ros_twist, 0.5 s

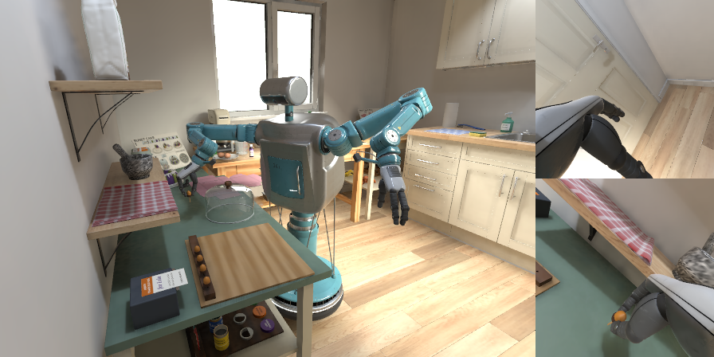R 526 -255 147, 1 0 -100, 89 -45 1, 7, tips 15 29 124, 16 58 126, 6 45 63. L 349 531 210, 0 0 -100, -73 -68 0, 96, tips 15 12 123, 21 -106 124, 4 -106 125. Base. Camera 1146 749 556, -72 -63 -30, -65 76 -2

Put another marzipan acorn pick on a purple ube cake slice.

right_twist: {linear: {x: -0.116, y: -0.252, z: 0.001}, angular: {x: -0.01, y: 0.01, z: -0.23}}
right_gripper: {position: 0.000}
right_thumb: {thumb_x: 0.000, thumb_y: 0.000, thumb_z: 0.000}
right_index: {index_x: 0.000, index_y: 0.000, index_z: 0.000}
right_middle: {middle_x: 0.000, middle_y: 0.000, middle_z: 0.000}
left_twist: {linear: {x: 0.000, y: 0.000, z: 0.000}, angular: {x: 0.00, y: 0.00, z: 0.00}}
left_gripper: {position: 0.096}
left_thumb: {thumb_x: 0.000, thumb_y: 0.000, thumb_z: 0.000}
left_index: {index_x: 0.000, index_y: 0.000, index_z: 0.000}
left_middle: {middle_x: 0.000, middle_y: 0.000, middle_z: 0.000}
cmd_vel: {linear: {x: 0.000, y: 0.000}, angular: {z: 0.000}}
